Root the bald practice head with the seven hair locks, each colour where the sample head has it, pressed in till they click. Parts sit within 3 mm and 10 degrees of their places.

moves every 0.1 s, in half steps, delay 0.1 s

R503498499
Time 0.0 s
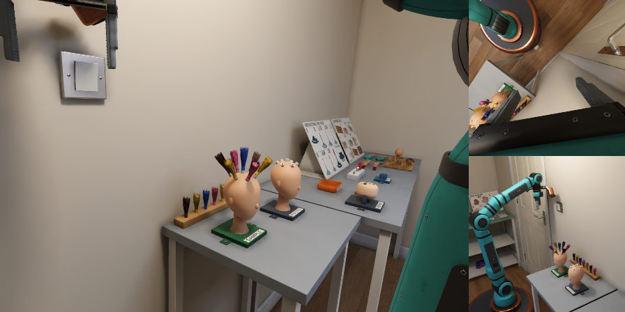C512 R439494352500600500407500464110

E510510
E534535
E567568
E595597
E607609
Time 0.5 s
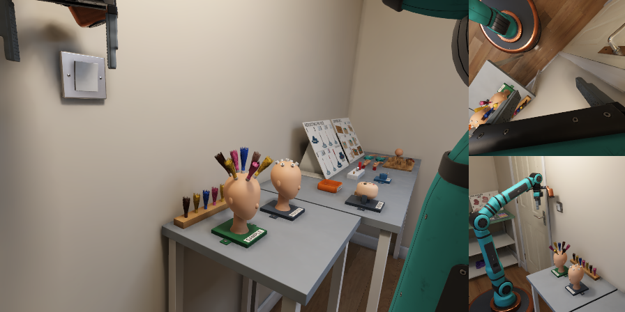C512 R439494352500600500407500464110

E598600
E569571
hold
hold
hold
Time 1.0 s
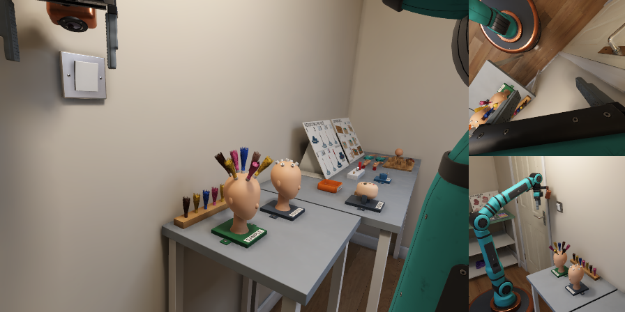C512 R439494352500600500407500464110

hold
hold
hold
R512502509501504503460
R522510521501508503460
R540518543500512504460
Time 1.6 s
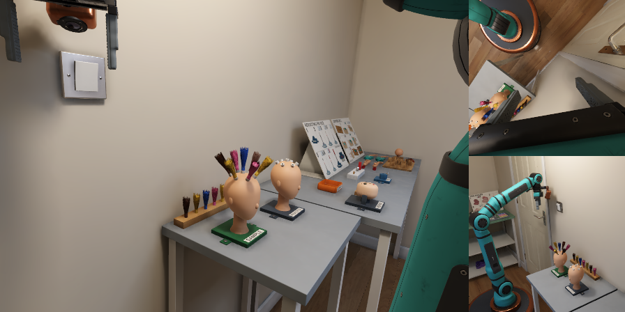C512 R440494354500600500406500466087

R550528561502518505466
R559538581502522507500
R564544598502526507500
R565550610502528507500
R560552617502528507500
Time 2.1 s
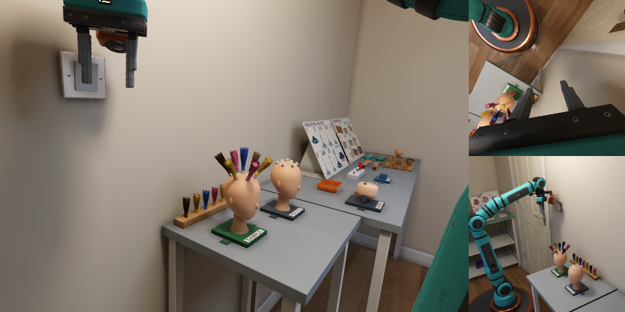C512 R451502370495600501402495480053

R556554619503528507500
R554556622501526506500
R552556623501526506500
R552558623502526506500
R552558623502526506500
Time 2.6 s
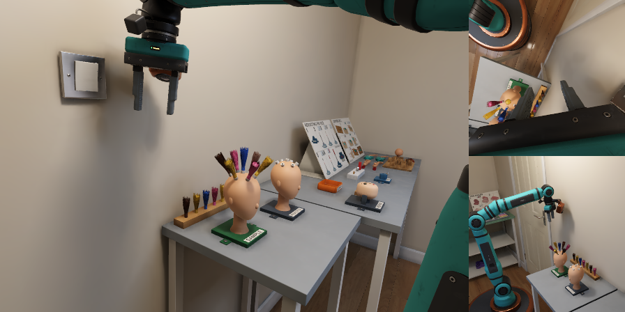C512 R462514394491600502400491499053

R551558622502526506500
R549560623502526506500
R550560623502526506500
R550560622503526508500
R551560620501526508500
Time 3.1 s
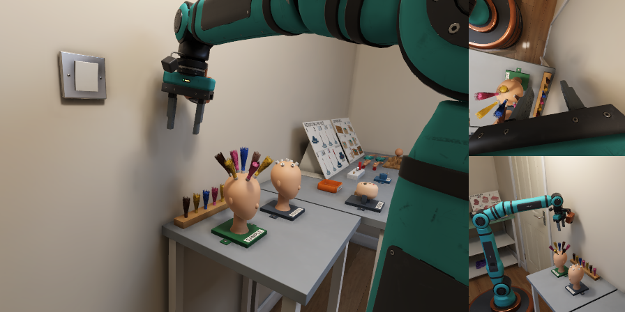C512 R471526419486599504402486517053

R551562619501526508500
R552564618501526506500
R554568616501524506500
R555572611502524506500
R558578605499522504500
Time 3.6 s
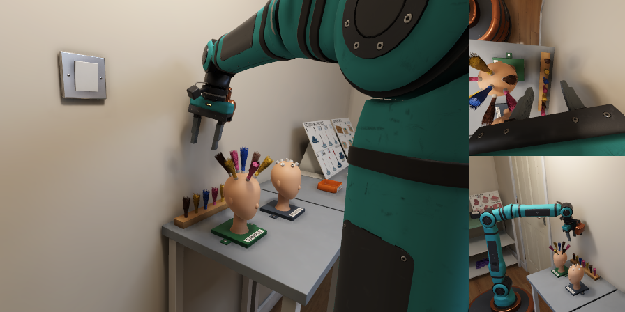C512 R482539443482598507408481533053

R558582594499522504500
R551584579499520503500
R542586560498520501500
R528582540500520500500
R517578525499518498500
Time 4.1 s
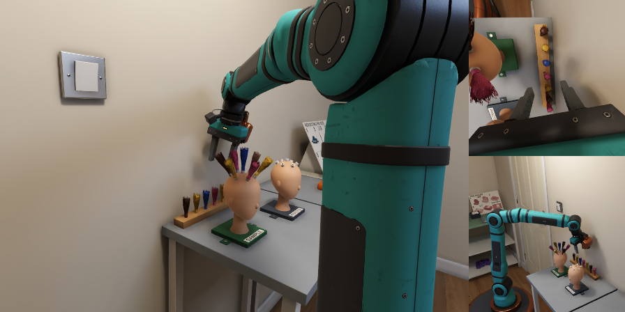C512 R491557459481598508414480547053

R508564511501516497500
R503550505
R498530501502506499500
hold
R499502498500502500500
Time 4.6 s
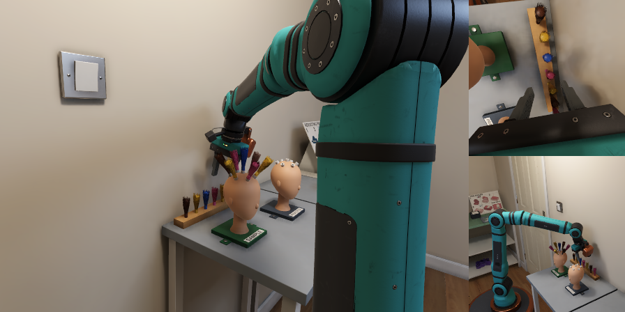C512 R492566461483598510418480553053

hold
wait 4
R499496496
hold
hold
hold
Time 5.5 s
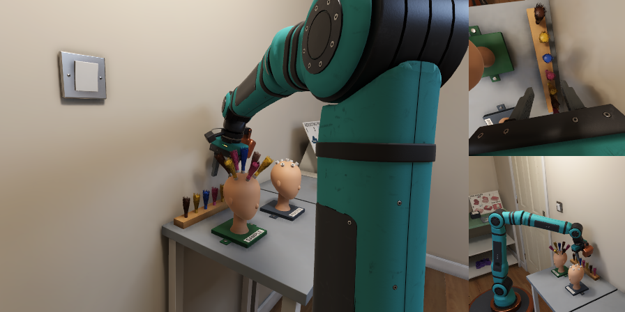C512 R492566460483598509418481553053

hold
R494514499500502500500
R490532499501506497500
R484550498499508496500
R481554496499508496500
R485548496501506497500
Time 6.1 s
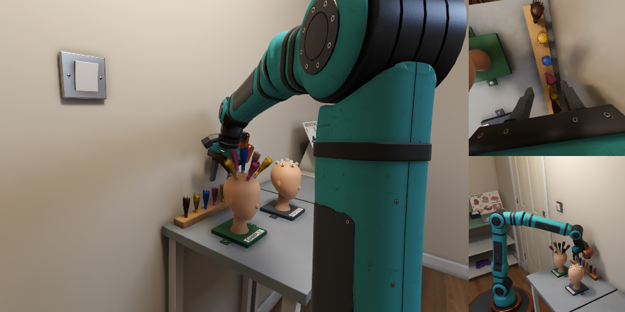C512 R490573460485598510419482556053

R489538495
R493524497502504499500
R496514498
hold
R499500498500500500500
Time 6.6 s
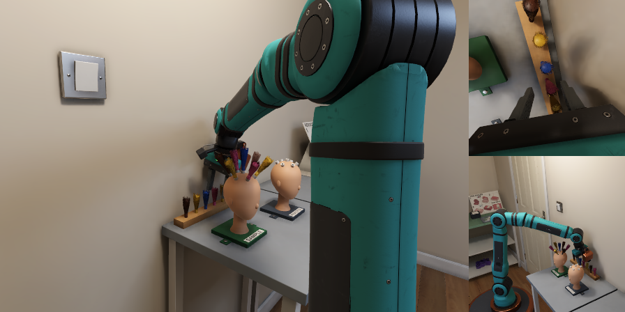C512 R488579460486598511421483558053

hold
R500498497500500500460
R500498497500500500460
R502498499500500500460
R500498500500500500479
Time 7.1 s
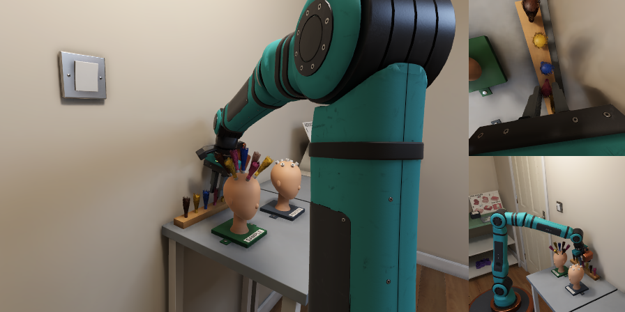C512 R488579460486598510421483558018

hold
hold
R500498497
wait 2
R500484497
R504470499
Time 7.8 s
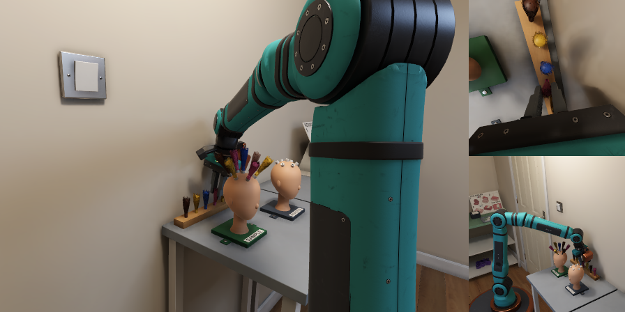C512 R488579460486598510421483558018

R520452503501498502500
R539442506501496504500
R566432506504496505500
R590426504509496506500
R606420498513498505500
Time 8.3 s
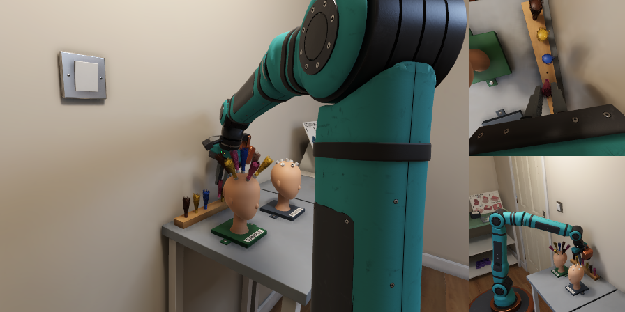C512 R495569461484598511420480557018

R616418491519498506500
R618420481523500506500
R619422469528502505500
R617424459531504506500
R619426454531504506500
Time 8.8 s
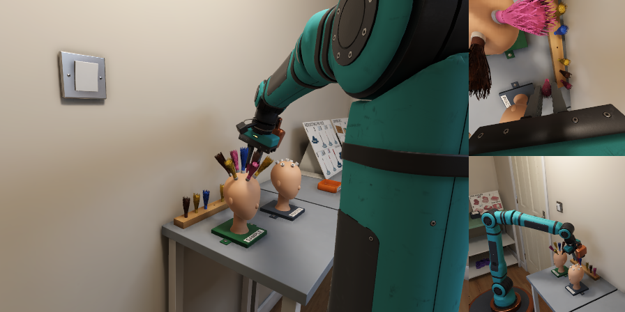C512 R518554458479595525421469553018

R617430456530504506500
R615434460530506506500
R606444469529506505500
R596454479525506503500
R579470490523504502500
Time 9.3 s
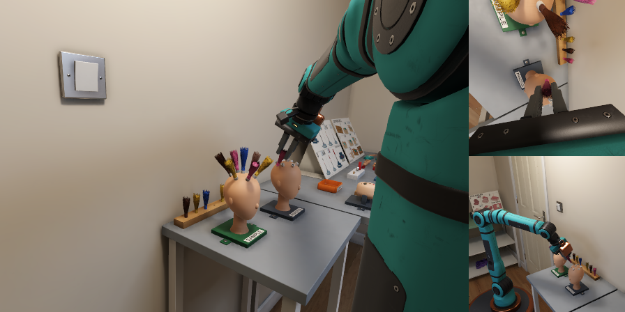C512 R541540451476586545424454547018

R562484502517504501500
R540500508513504502500
R519510512
R506512510
hold
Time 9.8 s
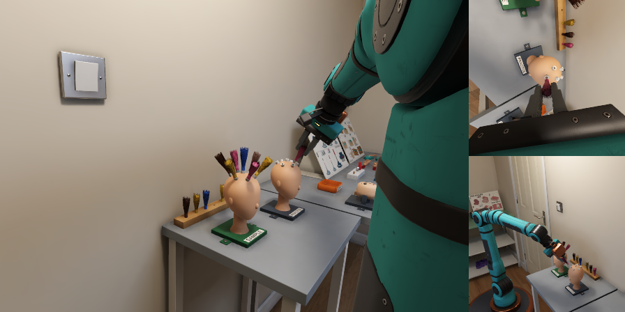C512 R551539452476581554426449544018

hold
hold
R496504498
R493508500
R492512502
R492512507
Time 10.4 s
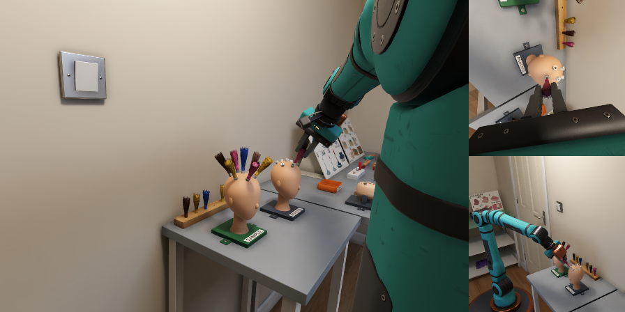C512 R551541453476581554426449544018

R495512508
R495512508
R497510507
R496508505
R498508504
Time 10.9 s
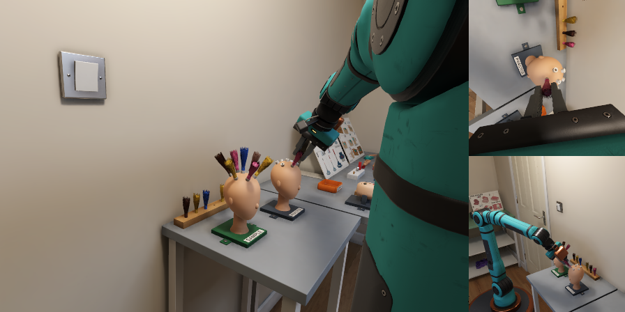C512 R550543454476581554426449544018

hold
R498504501
R501498497
R501496495
R501494495
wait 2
R501494495500500500522
hold
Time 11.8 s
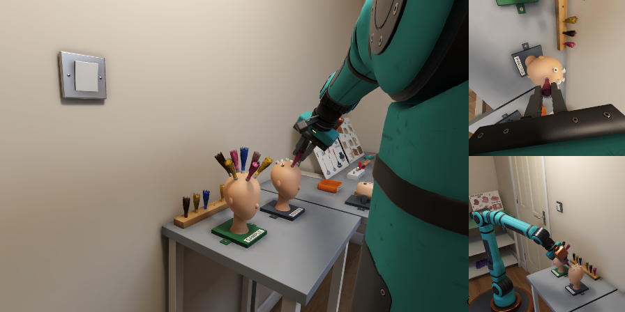C512 R550543454476581554426449544018

hold
hold
R501496497
R503486489
R505472481
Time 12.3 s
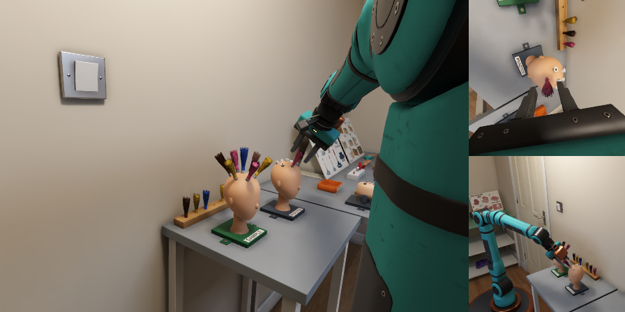C512 R550542453476581554426449544040

R501462474502500499500
R488458472501500497500
R466462474501500495500
R439464476501500490500
R412466478502500487500
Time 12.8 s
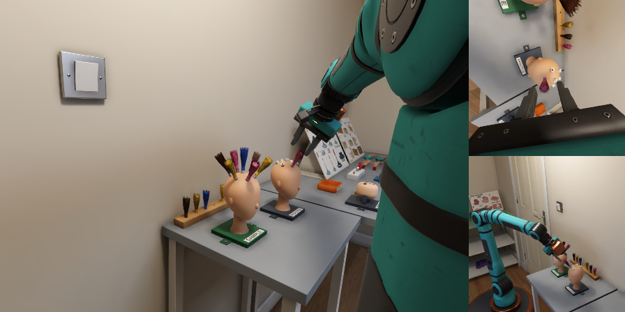C512 R547535449478581554425451544040

R389466477501500486513
R375470480500500484500
R366474480501500481500
R363478481501500481500
R361484481502498483500
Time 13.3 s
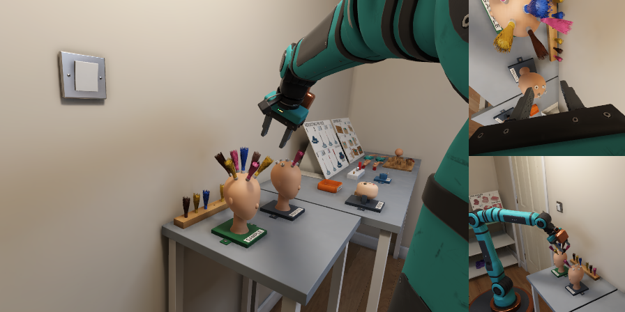C512 R523530445489583554420460544053

R362492482502498483500
R362500484502498483500
R368512486502500483500
R375522486502500486500
R388536488503500487500
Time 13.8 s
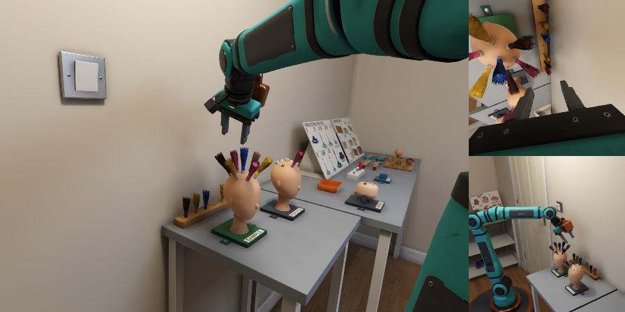C512 R495531442499583556415470543053

R398548489503498487500
R412562486503498487500
R424574482501498488500
R439586477501498488500
R452596475501498488500
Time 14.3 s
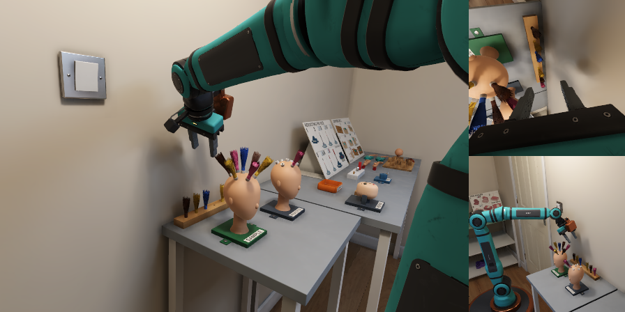C512 R478544440506582557412477542053

R469600477502498490500
R485600483501498493500
R501592493499496494500
R509582500
R514564507
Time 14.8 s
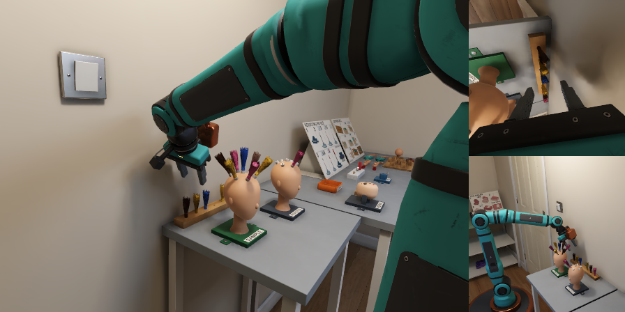C512 R474563437510581557410483541053

R513548509
R510528507500498500500
R506512504
hold
R502498499500500500500
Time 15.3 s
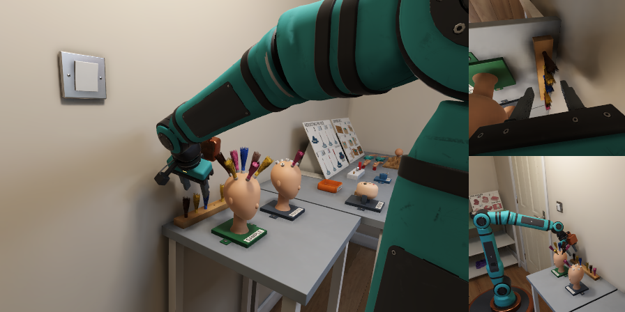C512 R476570439510581557410483540053

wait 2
R503510507
R505522517
R508534527
R507538530
R507534525500502500500
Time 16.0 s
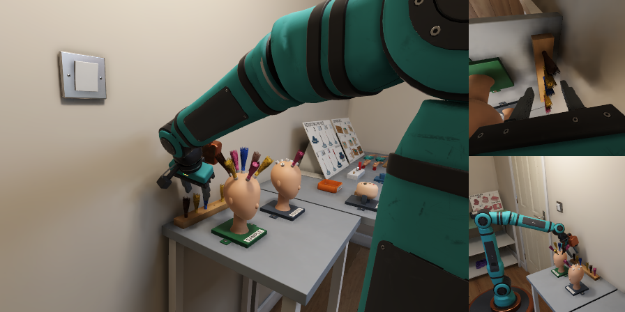C512 R476574442510582557410483540053

R506526519
R505516511
R503510507
hold
hold
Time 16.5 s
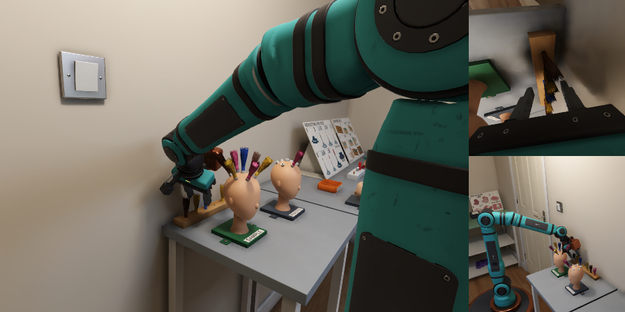C512 R477579445510582557410483541053

hold
R499496498500500500460
R499498498500500500460
R499498498500500500460
R502498499500500500477
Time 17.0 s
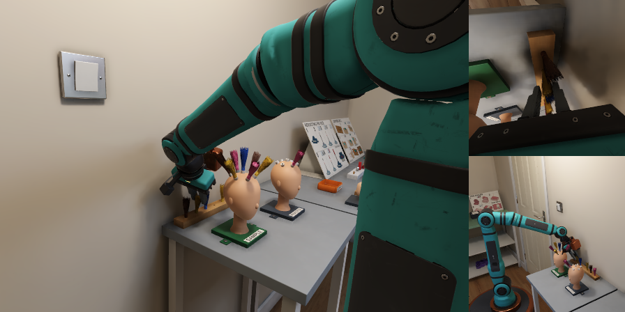C512 R477579445510582557410483541018

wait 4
R501498497
R501496497
R501484497
R500468496
R496444486504504500500
R491424476506508499500
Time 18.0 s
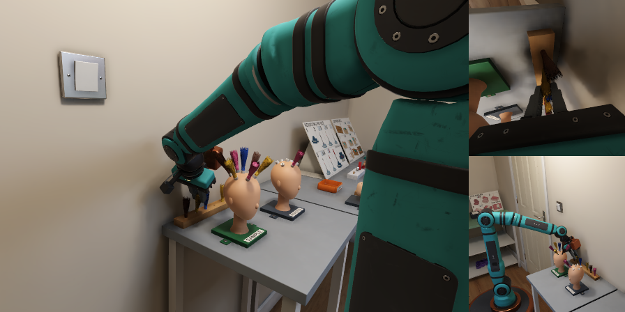C512 R477576445510582557410483541017

R488410470508510498500
R488402470508512498500
R497404481506510499500
R508408494504508503500
R525416509501504506500
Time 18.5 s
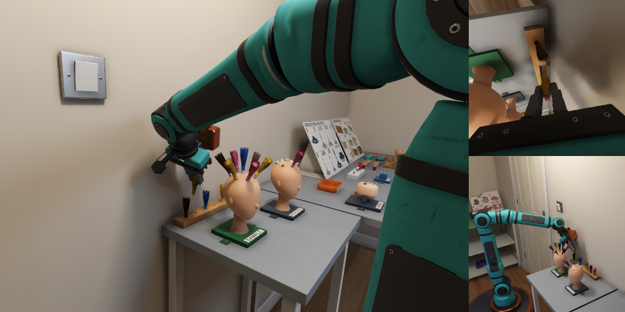C512 R475558440515579560413482546017

R540420524500502509500
R562424539500500512500
R579428553501500513500
R594436558500498516500
R604446557500498516500
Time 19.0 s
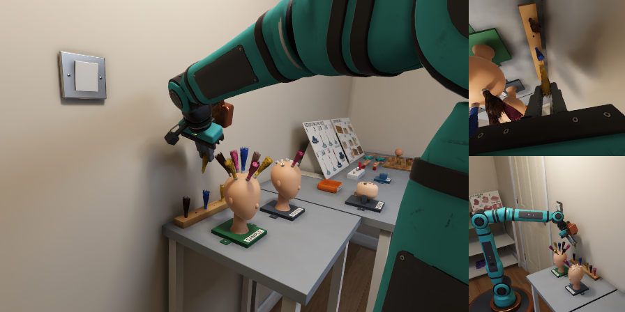C512 R485543447510580559415476547017

R615456551499496519500
R625466545499496519500
R633474538499496519500
R636482532499496519500
R639486529499498519500
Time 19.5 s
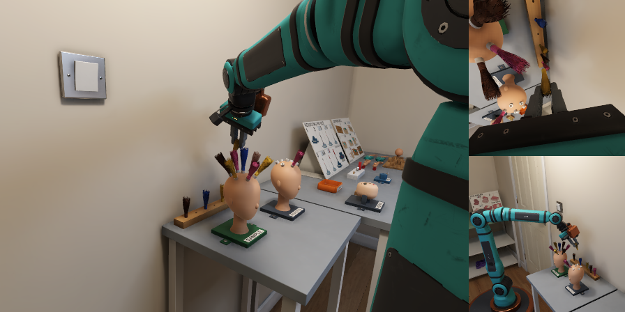C512 R509536457497581558418465545017

R638488527499498519500
R640490526499498519500
R640492525499498519500
R639496523499498519500
R634498521498498517500
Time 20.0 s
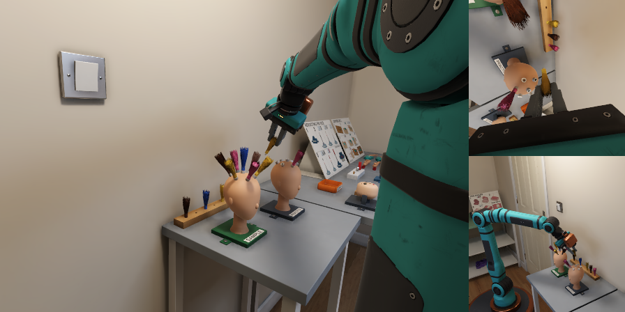C512 R537534463484581557422454544017

R620502517500498516500
R605510514499498514500
R582516510500498512500
R561520509499498510500
R534522506
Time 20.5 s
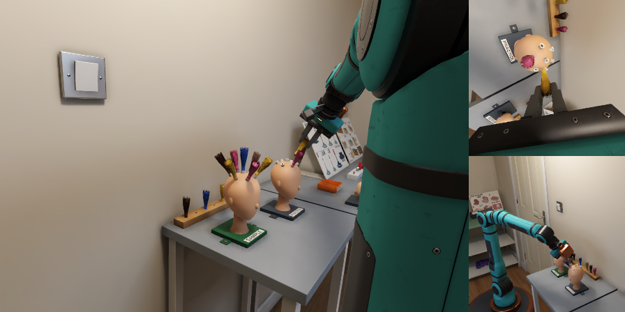C512 R559536466475579556427446543017

R513522502
R499516498
hold
hold
hold
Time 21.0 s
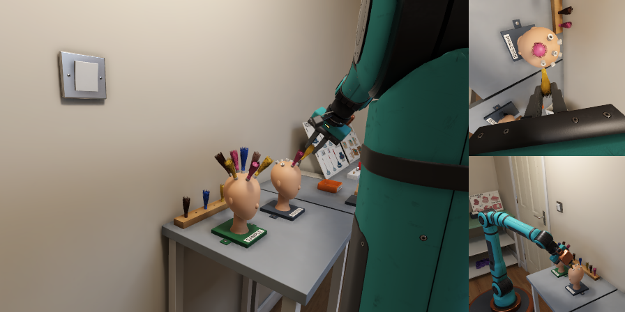C512 R562540467473579555428445543017

R499498498
hold
R496500498
R490506499
R486510499
R486512499
R487512498
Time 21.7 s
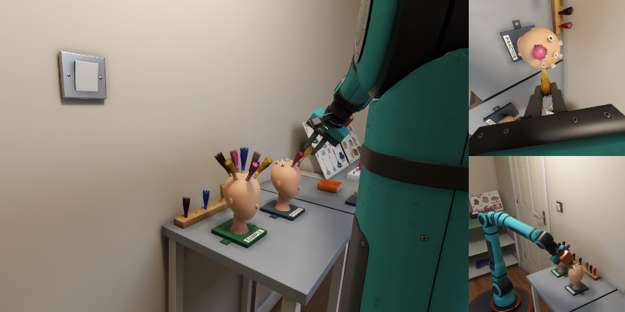C512 R561541468473579555428445543017

R490510499
R490510499
R491508501
R491510501
hold
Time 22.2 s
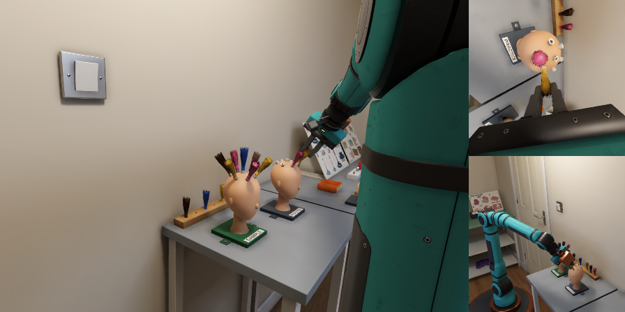C512 R559543468473579556428445543017

R496506500
R496502498
R498498497
R500496496
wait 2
R498496497500500500523
hold
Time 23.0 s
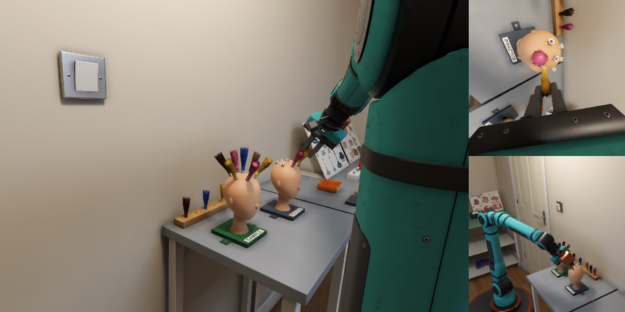C512 R559543468473579556428445543030

hold
hold
R500494496
R504484488
R507472480
R504462476
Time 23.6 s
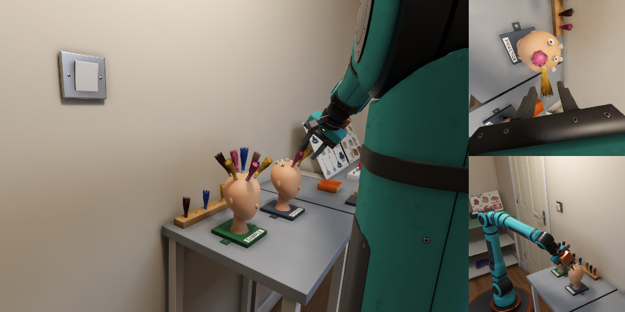C512 R560541466473579555428445543040

R496456477497500499500
R475456485493498497500
R455460495488498496500
R433472505484498493500
R418486515481498493513
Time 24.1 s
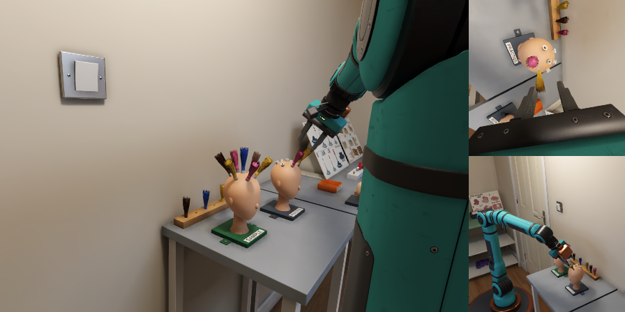C512 R555534464474582551427449545040

R404504519481498493500
R395522517479498492500
R387540513477498493500
R381554508476498492500
R379566501474498493500
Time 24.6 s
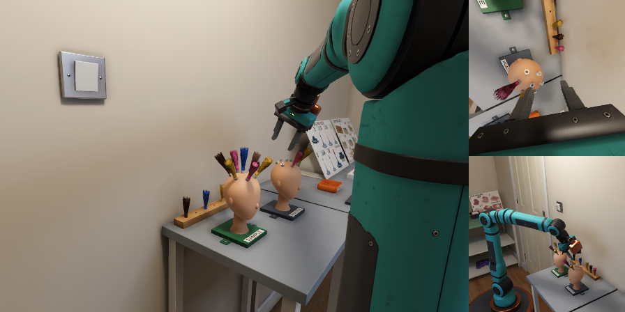C512 R534539468479590538424461551053

R378572498474498493500
R381576496474498494500
R385576495475498493500
R392576496477498494500
R401572495478498493500
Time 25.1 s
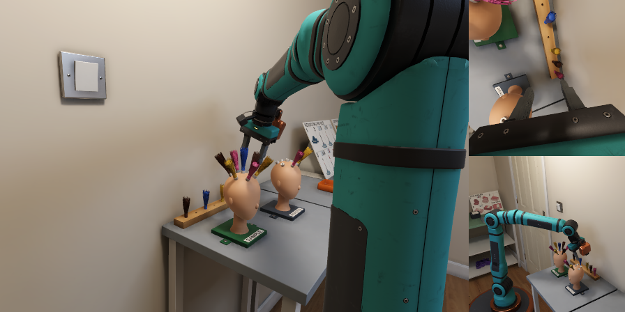C512 R510554468483596521421474556053

R416566496482498496500
R432558498485500496500
R452548498489500498500
R469538498
R484524499
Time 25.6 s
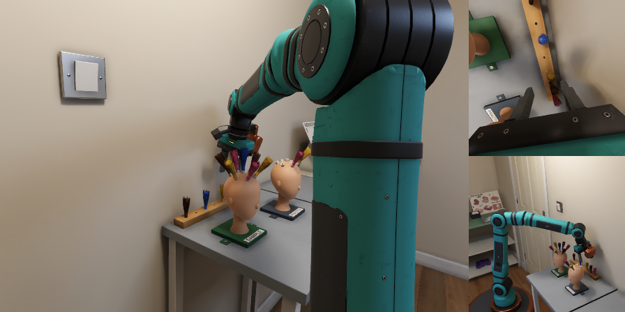C512 R497566468486598511420483558053

hold
hold
hold
R497514500
R494530502
R490544503
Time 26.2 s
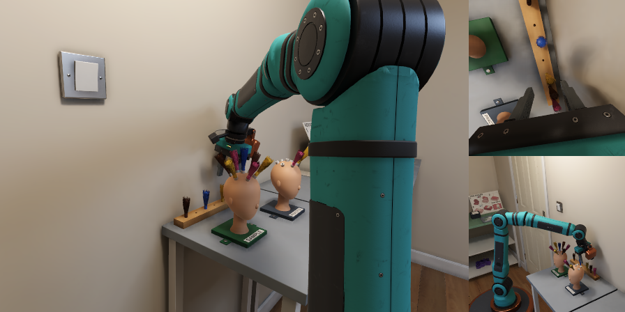C512 R496569468486598510420483558053

R490550503
R491544501
R494534502
R496522501
R497512500
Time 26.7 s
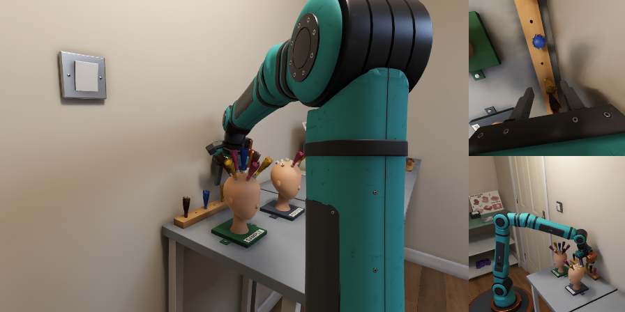C512 R494578469486598510420483558053

hold
hold
hold
R500498497500500500460
R500498497500500500460
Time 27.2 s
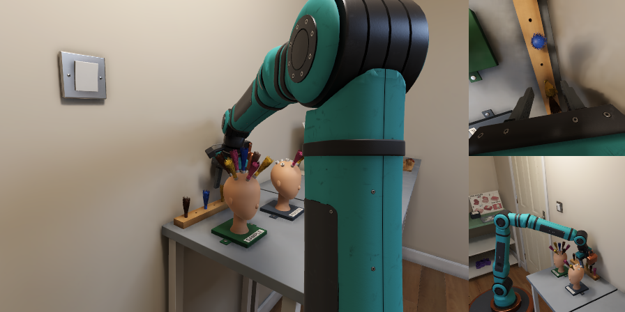C512 R494579469486598510420483558052

R500498497500500500460
R502496499500500500470
hold
hold
R499498498
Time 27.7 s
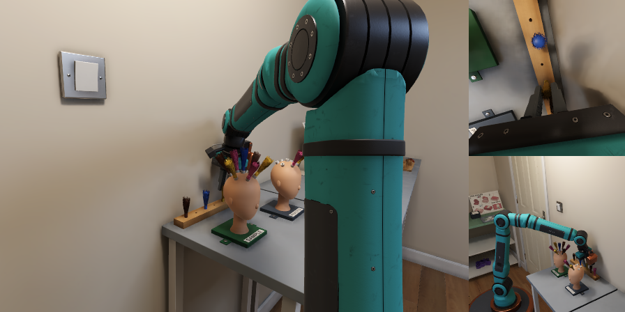C512 R494579469486598510420483558018

hold
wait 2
R500484497
R503470498
R514450492502500496500
R529438486507500492500
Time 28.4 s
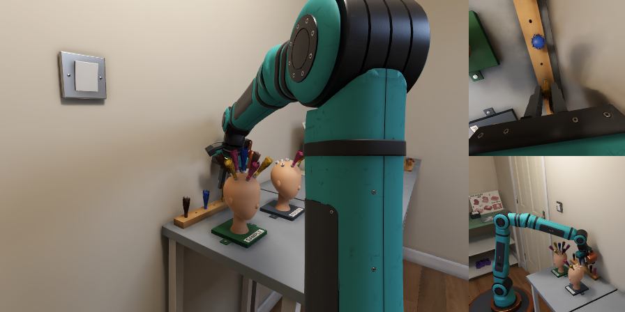C512 R494576469486599510420483558018

R550422481512502486500
R567410476518502477500
R582402473523502471500
R587400469526502464500
R592402464528504463500
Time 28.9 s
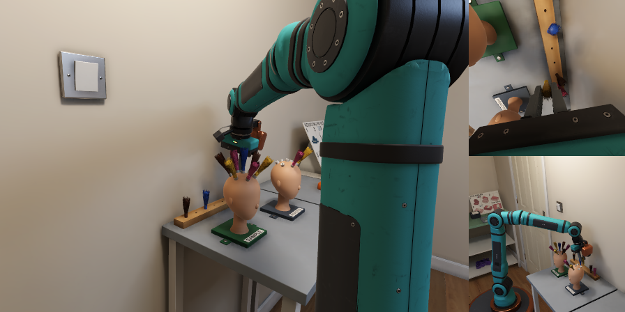C512 R507559464501598522419488557018

R590406458528504463500
R588414455529504465500
R584424456527504466500
R574436460525504470500
R565450467523504474500
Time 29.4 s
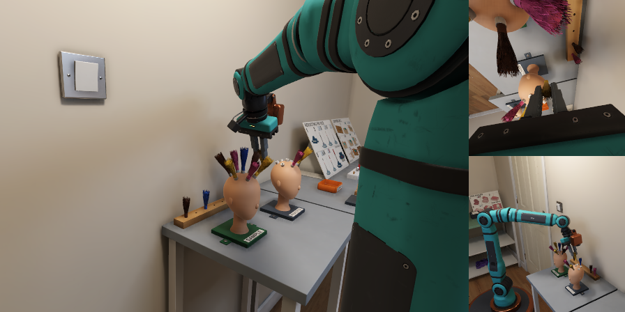C512 R525542456524589540419496558018

R555468478518502480500
R547482486513502483500
R535500497509502489500
R524508502
hold
